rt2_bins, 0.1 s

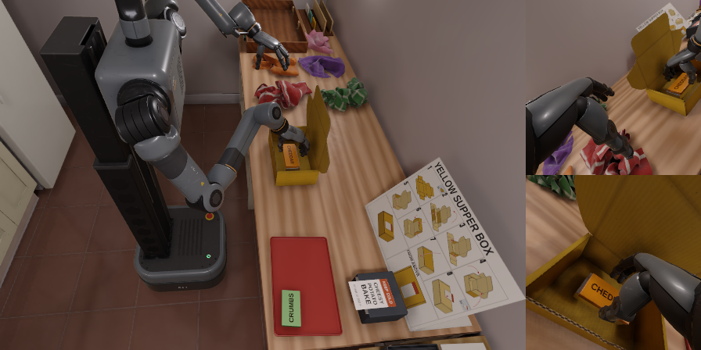R 511 27 887, 1 1 -100, 100 1 1, 62, tips 17 8 124, 27 86 125, 6 86 124, -16 87 121. L 449 325 1057, 16 -20 -97, -92 33 -22, 96, tips 17 12 122, 29 -106 123, 6 -107 125, -18 -107 121. Base. Camera 278 -780 1743, 10 62 -78, 99 -9 6

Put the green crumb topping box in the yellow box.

0 126 122 143 128 128 128 85 128 128 128 128 128 128 128 128 128 128 128 128 128 128 128 128 128 128 0 128 128 128 128 128 128 128 128 128 128 128 128 128 128 128
